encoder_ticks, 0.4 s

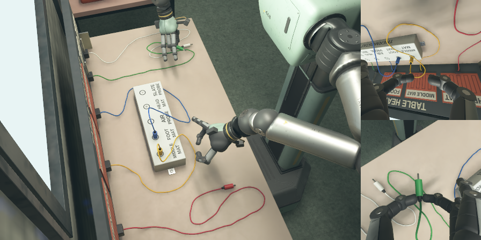R joints 96 73 -114 115 -66 13 74, 383 -315 101, -14 32 -94, 55 81 19, 7, tips 0 -15 129, 23 80 144, 0 10 131, -23 82 144. L joints 96 76 -116 137 -35 -33 22, 489 228 174, 60 -26 -75, 36 93 -4, 25, tips 0 22 129, 23 -103 128, 0 -20 130, -23 -103 129. Torso joints 791. Base. Camera 730 797 1225, -18 -54 -82, -95 32 -1
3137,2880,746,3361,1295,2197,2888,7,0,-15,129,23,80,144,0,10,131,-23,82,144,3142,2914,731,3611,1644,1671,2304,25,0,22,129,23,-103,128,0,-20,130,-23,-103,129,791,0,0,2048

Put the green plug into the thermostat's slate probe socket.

3238,2886,756,3504,1302,2057,2905,0,0,-8,125,23,77,145,0,-1,124,-23,79,145,3269,2846,727,3532,1387,1931,2503,25,0,22,129,23,-102,129,0,-20,131,-23,-103,129,788,0,0,2048
